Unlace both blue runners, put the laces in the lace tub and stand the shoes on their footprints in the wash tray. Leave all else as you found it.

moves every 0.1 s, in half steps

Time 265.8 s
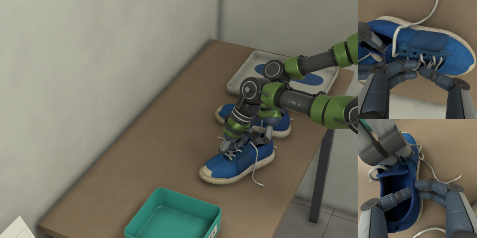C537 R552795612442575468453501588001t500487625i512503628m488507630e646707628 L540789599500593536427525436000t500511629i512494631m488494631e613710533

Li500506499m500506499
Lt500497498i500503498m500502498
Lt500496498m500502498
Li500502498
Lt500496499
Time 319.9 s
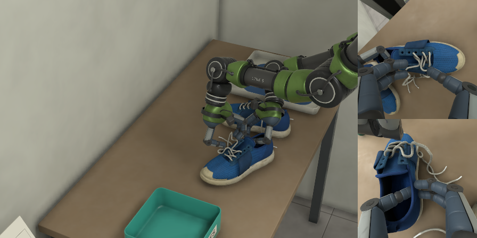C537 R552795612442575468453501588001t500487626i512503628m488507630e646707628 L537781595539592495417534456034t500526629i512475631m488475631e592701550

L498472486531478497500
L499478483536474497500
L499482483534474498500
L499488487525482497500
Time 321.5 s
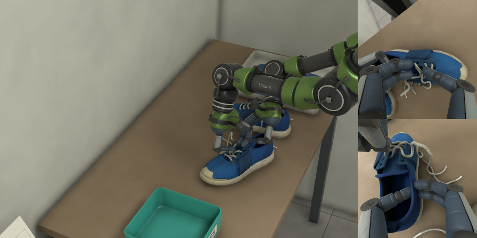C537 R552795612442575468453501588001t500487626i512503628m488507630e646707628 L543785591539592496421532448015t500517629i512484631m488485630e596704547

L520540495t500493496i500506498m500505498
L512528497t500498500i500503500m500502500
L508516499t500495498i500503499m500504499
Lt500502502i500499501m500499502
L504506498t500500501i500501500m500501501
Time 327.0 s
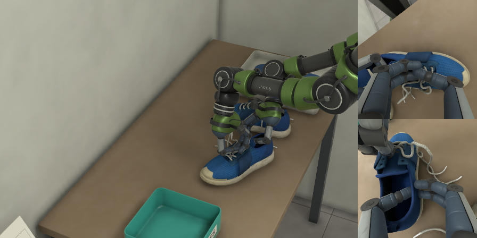C537 R552795612442575468453501588001t500487626i512503629m488507630e647707628 L543787591539592495421531448000t500500625i512499628m488499629e596703548

Lt500490493i500510494
R502502499 L498492501502500499500t500492494i500508495m500508495
R502508499502500504500 L492478501506498499500t500503499i500497499m500497499
R504512498502502504500 L484462503513496501500t500515503i500484502m500484502
L477454504522492499500t500525504i500479502m500479502
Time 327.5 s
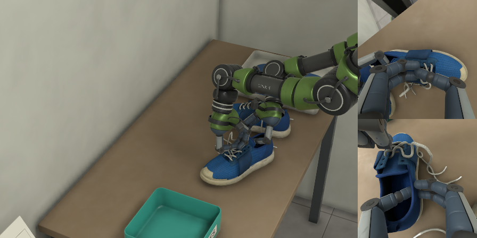C537 R552795612441574468453501588001t500487626i512503629m488507630e647707628 L541784591539592499421533448000t500506626i512492629m488492629e596704547

L476454504530488499500
L475456507537486499500t500516502i500486501m500486501
L476462506537488499500
L483472506526492499500i500496500m500496500
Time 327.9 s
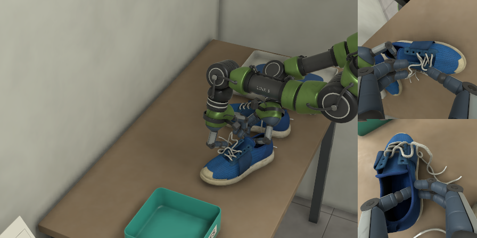C537 R552795612442574468453501588001t500487626i512503629m488507630e646707628 L538777593539590519425543450034t500526629i512475631m488475631e598705542

Lt500501500
Lt500499501
hold
hold
L516512491491494489500t500497500i500503500m500503500
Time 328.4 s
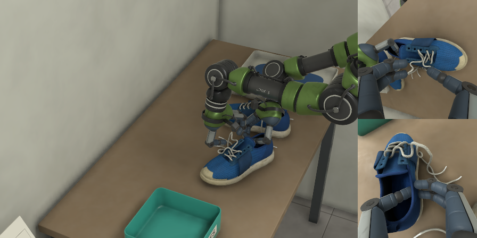C537 R552795612442574468453501588001t500487626i512503629m488507630e646707628 L537776593539589523426545451034t500526630i512475631m488475631e598706541

L529526482480490480500t500495500i500505500m500505500
L541536475472486471500t500495500i500505500m500505500
L545540473471486469500t500499500i500501500m500501500
L540538477475488474500t500495497i500504498m500504498
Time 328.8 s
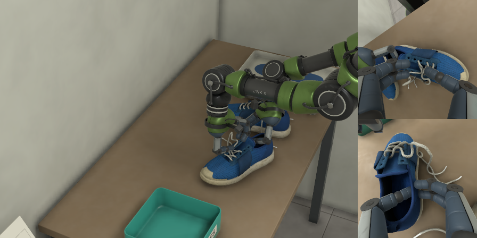C537 R552795612442574468453501588001t500487626i512503629m488507630e646707628 L542781590549586515435548441026t500521630i512479631m488479631e594704544

L534538483480492480500t500499500i500502500m500502500
L525536491t500495498i500503499m500503499
L516536497493498494500t500493497i500505498m500505498
L509530500t500501501i500500501m500500501
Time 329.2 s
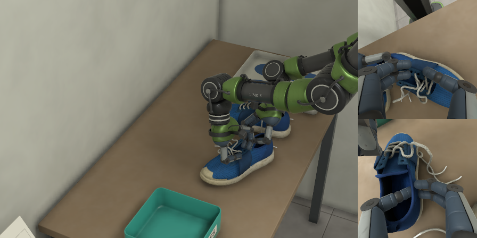C537 R552795612442574468453501588001t500487626i512503629m488507630e646707628 L547786588556582510441548435020t500518628i512481630m488481630e591702547

L503524501i500499501m500499501
L498518496
L496514495
L493514494t500505502
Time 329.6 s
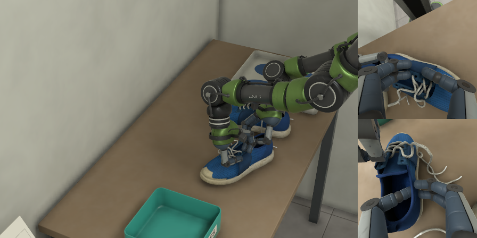C537 R552795611441574468453501588001t500487626i512502628m488507630e646707628 L547789587556582509442548434019t500516627i512481630m488480630e590701547

L491512495t500506503
L489512496t500507503m500502501
L489512496t500507504m500504501
L492512497t500507504m500506500
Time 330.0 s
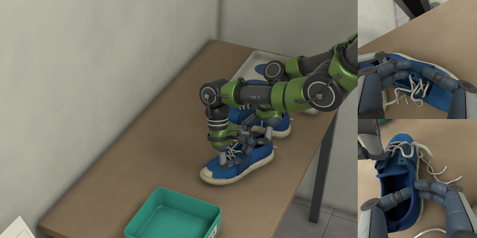C537 R552795611441574468453501588001t500487626i512502628m488507630e646707628 L546790587556582510441548435023t500518628i512481630m488475632e589701548

Lt500504503m500503499
L497512499t500499500i500502499m500505497
Lt500497499i500504499m500507497
Lt500496498i500505498m500509497
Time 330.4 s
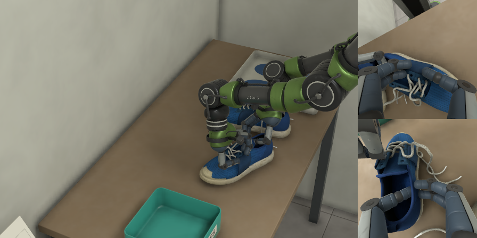C537 R552795612441574468454501589001t500487626i512503628m488507630e646707628 L545790586556582510441548435022t500516627i512482630m488472631e588701548

Lt500496498i500505498m500511497
L498508501
L495508498t500506503i500496502m500510500
L491510495t500507504m500511500
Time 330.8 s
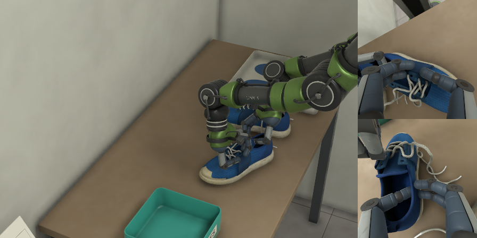C537 R552795612441575468454501589001t500487626i512503628m488507630e646707628 L545790586557582510441549435017t500514626i512486628m488472631e588701548

L489510494m500513500
L489512494t500505503m500516498
L489512494t500505503m500519497
L489512496m500521495
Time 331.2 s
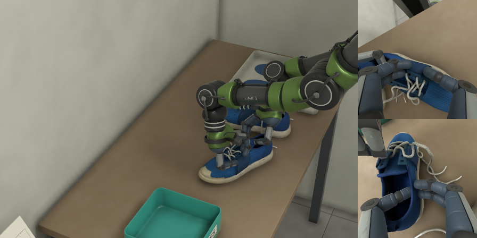C537 R552795611441574469454500589001t500487626i512502628m488507630e646707628 L544790586557582510441549435027t500519629i512482631m488470634e587700548

Lt500501500m500523493
Lt500499499m500525492
Lm500527490
Lm500529489
